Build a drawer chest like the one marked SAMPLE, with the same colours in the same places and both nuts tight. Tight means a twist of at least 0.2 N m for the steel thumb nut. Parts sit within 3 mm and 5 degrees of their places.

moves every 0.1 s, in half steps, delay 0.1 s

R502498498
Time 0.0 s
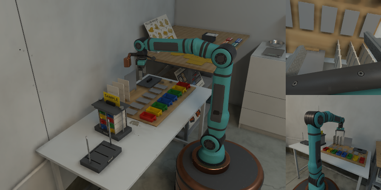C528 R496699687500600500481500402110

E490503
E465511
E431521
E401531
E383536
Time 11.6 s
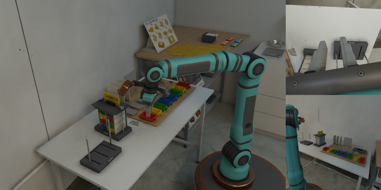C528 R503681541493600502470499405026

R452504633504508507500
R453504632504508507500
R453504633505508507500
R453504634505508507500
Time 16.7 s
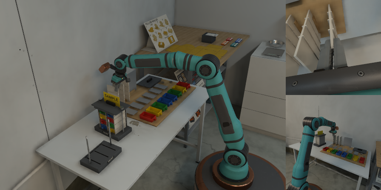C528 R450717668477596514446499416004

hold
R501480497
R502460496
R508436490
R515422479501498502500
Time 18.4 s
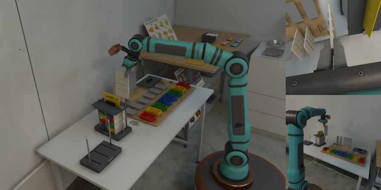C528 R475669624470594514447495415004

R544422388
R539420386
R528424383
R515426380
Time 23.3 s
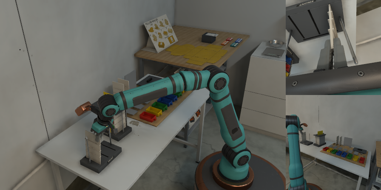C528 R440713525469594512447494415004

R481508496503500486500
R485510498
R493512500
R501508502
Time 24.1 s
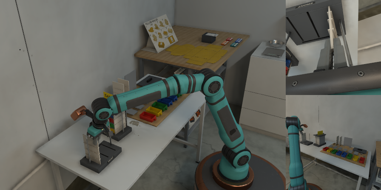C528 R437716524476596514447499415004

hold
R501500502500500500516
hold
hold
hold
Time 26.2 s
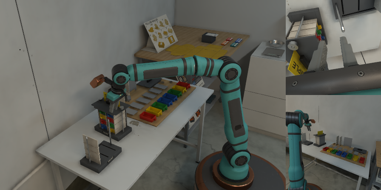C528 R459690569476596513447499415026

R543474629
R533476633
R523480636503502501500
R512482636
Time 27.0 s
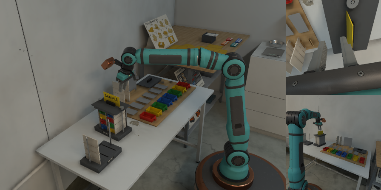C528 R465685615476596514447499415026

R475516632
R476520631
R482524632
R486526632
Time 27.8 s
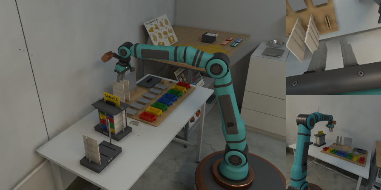C528 R459694661476596514447499415026

R501540613
R503540590
R505542559
R504542528
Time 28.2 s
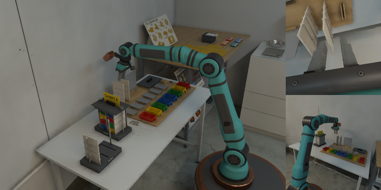C528 R458701680477596514446499416026

R504534509
R500520500
hold
hold
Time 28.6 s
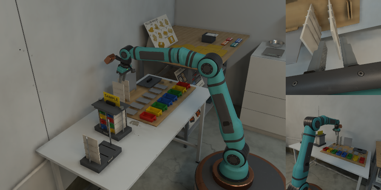C528 R459707682477596515446500416026

hold
hold
hold
R501498494
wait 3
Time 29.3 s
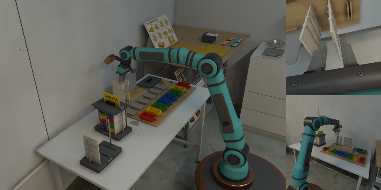C528 R459707682477596515446500416026

R501506497
R502516496
R502532496
R502542496
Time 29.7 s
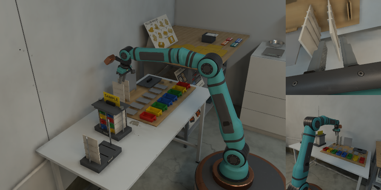C528 R459709681477596515446500416026

R502542496
R501534497
hold
R502506499
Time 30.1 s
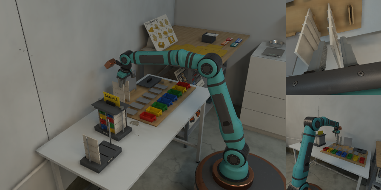C528 R459716681477596515446500416026

hold
R503498498500500500474
hold
hold
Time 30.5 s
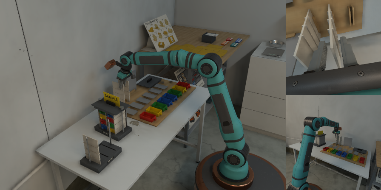C528 R459717681477596515446500416014

hold
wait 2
R501480497
R501462497
R505446490
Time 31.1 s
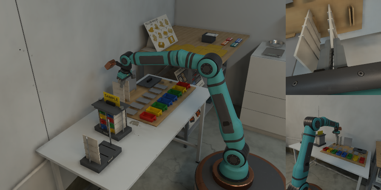C528 R459716681477596514446500416004

R513438480501500502500
R527434454
R542432428
R554432406
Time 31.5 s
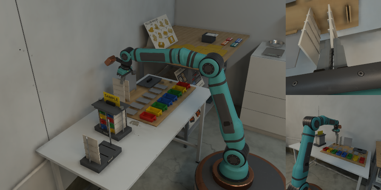C528 R461706677476596515446500416004

R560432394499498503500
R562434389
R564434388
R560434386
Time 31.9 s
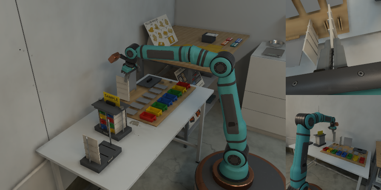C528 R471695659475596515447499415004

R560434386499500503500
R559434387
R559434387
R556434386
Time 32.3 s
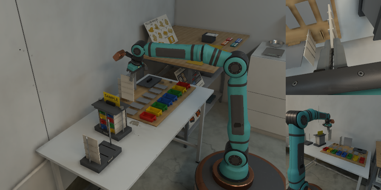C528 R481684640474595515447499416004

R553432386498500501500
R549430383
R545428384499500503500
R537426384
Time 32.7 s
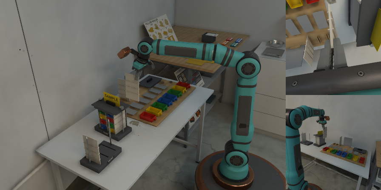C528 R490673620474595515447498416004

R527422383
R511422384497498502500
R492422384
R468428386
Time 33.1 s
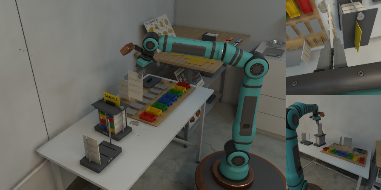C528 R494660601472595514447497415004

R444438389499500503500
R423456392
R411472395
R406490396
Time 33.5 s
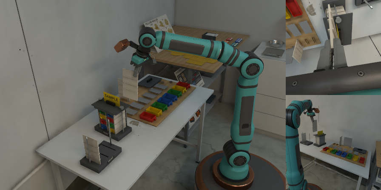C528 R484650582471595514447497415004

R406502396
R411518396498500504500
R416534397
R424554402
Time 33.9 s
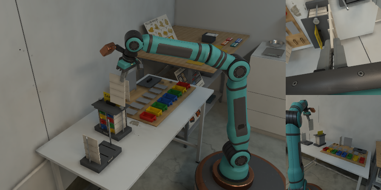C528 R468651564471595514447496415004

R430570407
R439588418499498503500
R447602432
R459614446
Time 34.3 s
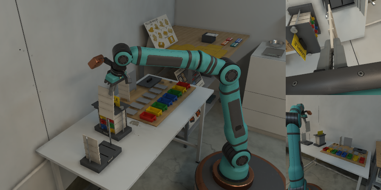C528 R456664548470594514447495415004

R468622456498500501500
R477628467
R484632477
R489632483
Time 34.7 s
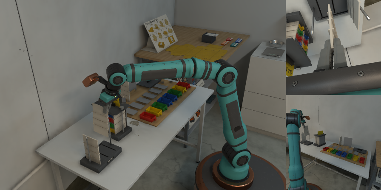C528 R450686540469594513447495415004

R493624488
R497598492
R501568497
R503534501
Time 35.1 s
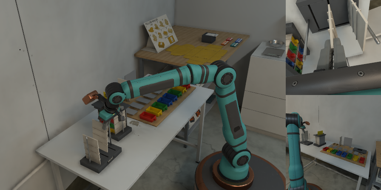C528 R448707538469594513447495415004

hold
hold
R501498502
hold
hold
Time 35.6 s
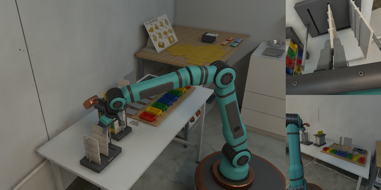C528 R448710538469594513447495415004

R503496501
R504496502
R505496504
hold
hold
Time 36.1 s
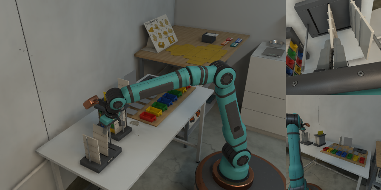C528 R448710538469594513447495415004

hold
R500500500
R498502501
R498506501
R501504502
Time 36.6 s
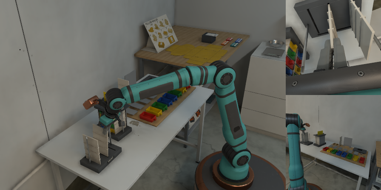C528 R448711538469594513447495415004

R505502504
R507498507
R507498512
R507500512
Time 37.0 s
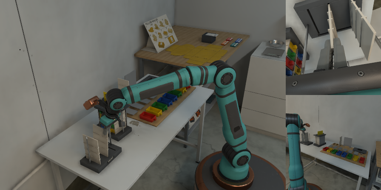C528 R448712539469594512447494415004

R509498506
R506500499
R501502494504500495500
R494506494505500492500
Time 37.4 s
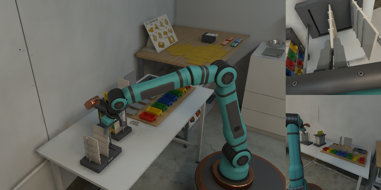C528 R449712539469594512447494415004

R485508495503500489500
R482508497502502487500
R485510498
R493510500501500494500
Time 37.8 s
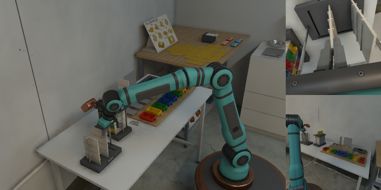C528 R446714538476596514447499415004

R500510500
R503508501501500502500
hold
hold
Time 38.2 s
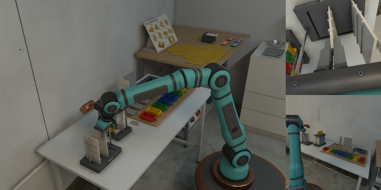C528 R446716537476596514447499415004

hold
R501500502500500500516
hold
hold
hold
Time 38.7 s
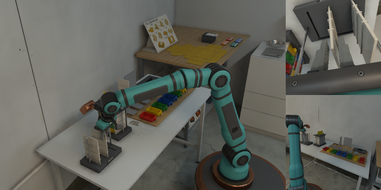C528 R445716538476596514447500415020

R504492502
R503478501
R502462503
R505446508
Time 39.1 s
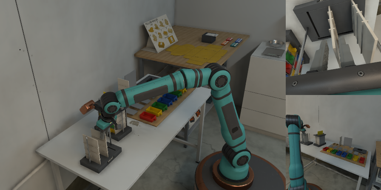C528 R446715538476596514447500415020

R510438520
R524438546
R538442575
R551446603
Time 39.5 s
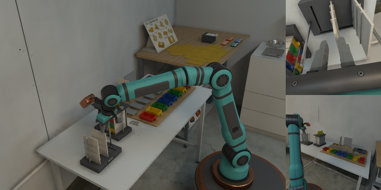C528 R448705542476596514447499415020

R558450617500500500506
R557454625
R558456626
R557456627
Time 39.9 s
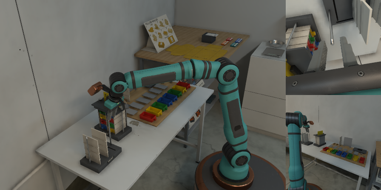C528 R457697562476596514447499415026

R557456627
R553460630
R550462632
R542466634
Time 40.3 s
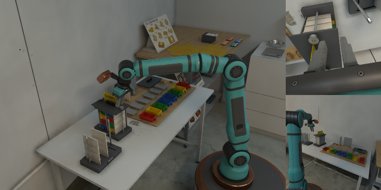C528 R466690584476596514447499415026

R532470638
R520480641
R512490643502502499500
R502502643
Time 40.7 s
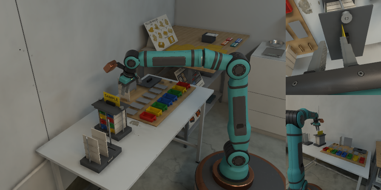C528 R471686607476596514447499415026

R496508644
R494514644
R494516644
R493520642
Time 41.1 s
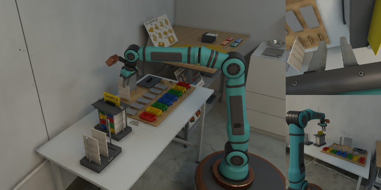C528 R470688632477596514446499416026

R495520641
R494524639
R495524641
R495526641
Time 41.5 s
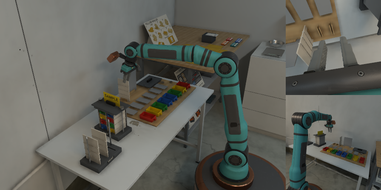C528 R469692656477596514446499416026

R495526641
R496530638
R497530633503500501500
R497532611
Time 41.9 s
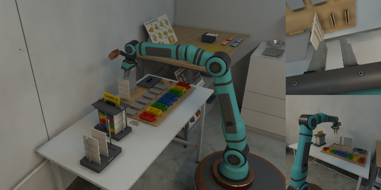C528 R468697681477596514446499416026

R499534584
R500536548
R500538519
R502526503
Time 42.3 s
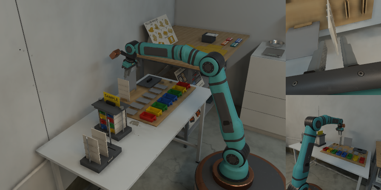C528 R467704695477596514446500416026

R502512499
hold
hold
hold
hold
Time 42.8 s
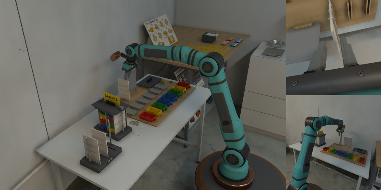C528 R467707695477596515446500416026

R501498494
hold
hold
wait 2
R501506497
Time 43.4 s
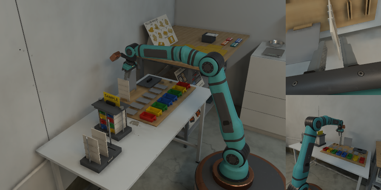C528 R467707695477596515446500416026

R501518497
R501534497
R501544497
R501542497
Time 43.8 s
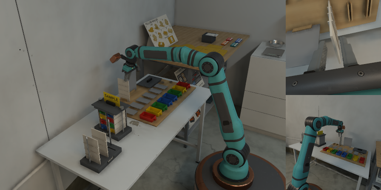C528 R467712695477596515446500416026

R502534496
R502518496
hold
hold
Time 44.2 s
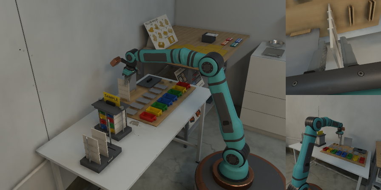C528 R467717694477596515446500416026

hold
R501498497500502500474
hold
hold
R502496499
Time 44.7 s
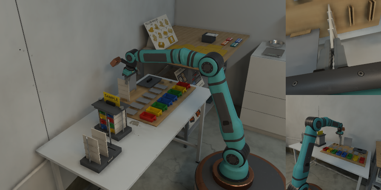C528 R467717694477596515446500416005

hold
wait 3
R501480497
R502462496
R504434488
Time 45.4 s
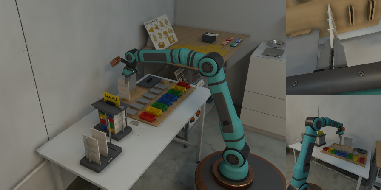C528 R467715694477596515446500416004

R507416478
R511400455
R514392434
R515390414
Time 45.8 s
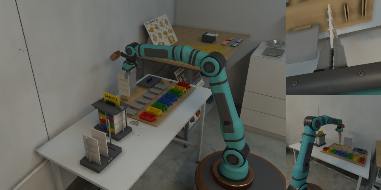C528 R468700688477596515446500416004

R514394405
R511400400503498501500
R509404396
R506408391
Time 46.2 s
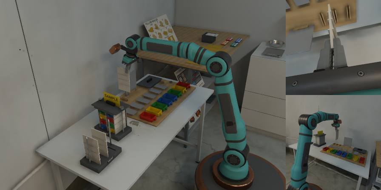C528 R470683672477596516446501416004

R504412388501500502500
R500416386
R498422382503500501500
R494426380503498501500
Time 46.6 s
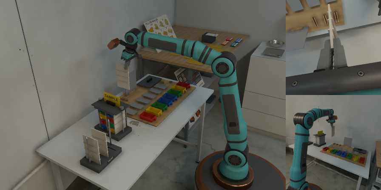C528 R470668653476596517446502416004

R492430377
R488436374501500502500
R485440372501500502500
R484446370503500501500
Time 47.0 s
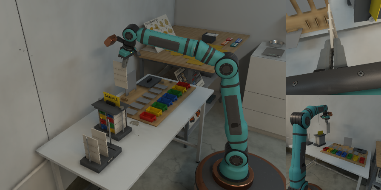C528 R468657632476595519446503416004

R482450369503498501500
R480456368
R478460369501500502500
R476466368501500502500
